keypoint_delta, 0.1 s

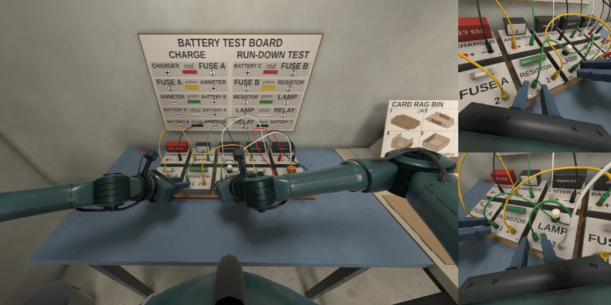R -18 394 342, -38 64 67, 87 1 49, 24. L -156 397 343, 46 62 64, 81 -1 -58, 24. Base. Head 0 38. Camera 469, 0 62 79, 100 0 0

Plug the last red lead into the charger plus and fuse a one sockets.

R509476486501504499500503499 L489477487502499498502499498 B500500500 E500499
